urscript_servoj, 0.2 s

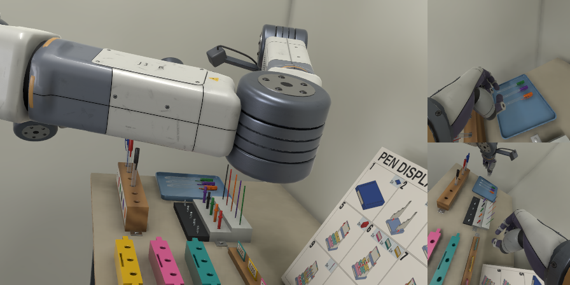R joints 84 36 -76 96 86 -65 0, 577 -55 1003, 0 0 -100, 52 86 0, 3, tips 15 34 124, 16 60 125, 6 44 74, -10 40 66, -21 39 60. L joints 44 32 -33 95 4 -105 94, 646 338 911, 31 -1 -95, -31 -95 -9, 3, tips 18 -34 106, 18 -60 108, 7 -44 74, -10 -40 66, -21 -39 60. Torso joints 660. Camera 12 -866 1245, 50 84 -23, 87 -48 13
servoj([1.4686, 0.6292, -1.3178, 1.6672, 1.5095, -1.1271, -0.0048]) # right
rq_move(248) # right
set_thumb([0.015, 0.034, 0.124]) # right
set_index([0.016, 0.060, 0.125]) # right
set_middle([0.006, 0.044, 0.074]) # right
set_ring([-0.010, 0.040, 0.066]) # right
set_little([-0.021, 0.039, 0.060]) # right
servoj([0.7654, 0.5615, -0.5751, 1.6524, 0.0633, -1.8281, 1.6431]) # left
rq_move(246) # left
set_thumb([0.018, -0.034, 0.106]) # left
set_index([0.018, -0.060, 0.108]) # left
set_middle([0.007, -0.044, 0.074]) # left
set_ring([-0.010, -0.040, 0.066]) # left
set_little([-0.021, -0.039, 0.060]) # left
set_torso([0.660])

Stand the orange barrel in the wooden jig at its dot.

servoj([1.4682, 0.6296, -1.3173, 1.6671, 1.5105, -1.1266, -0.0054]) # right
rq_move(246) # right
set_index([0.015, 0.060, 0.125]) # right
set_middle([0.006, 0.043, 0.074]) # right
servoj([0.8836, 0.4730, -0.6680, 1.4009, 0.0258, -1.8405, 1.5493]) # left
set_little([-0.022, -0.039, 0.059]) # left
